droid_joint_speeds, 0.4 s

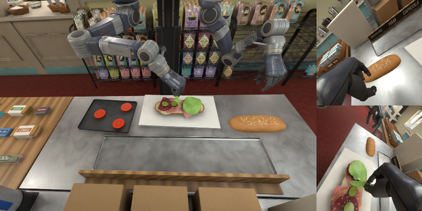R joints 27 85 -91 98 87 -53 -4, 433 40 135, -1 0 -100, 28 96 0, 0, tips 15 43 125, 16 58 125, 7 45 63, -10 43 56, -22 42 51. L joints 79 39 -40 112 45 -101 -8, 402 426 156, 0 -1 -100, -100 -9 0, 18, tips 15 -24 124, 15 -69 125, 6 -43 74, -10 -40 66, -21 -39 60. Torso joints 532. Base. Camera 941 6 617, -67 -7 -74, -5 100 -5

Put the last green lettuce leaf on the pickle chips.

[0.31, -0.06, -0.13, 0.21, -0.02, 0.08, -0.13, 1.00, 0.000, 0.000, 0.000, 0.000, 0.000, 0.000, 0.000, 0.000, 0.000, 0.000, 0.000, 0.000, 0.000, 0.000, 0.000, 0.00, 0.01, 0.00, 0.00, 0.00, 0.00, 0.00, 0.82, 0.000, 0.000, 0.000, 0.000, 0.000, 0.000, 0.000, 0.000, 0.000, 0.000, 0.000, 0.000, 0.000, 0.000, 0.000, -0.002, 0.000, 0.000, 0.000]
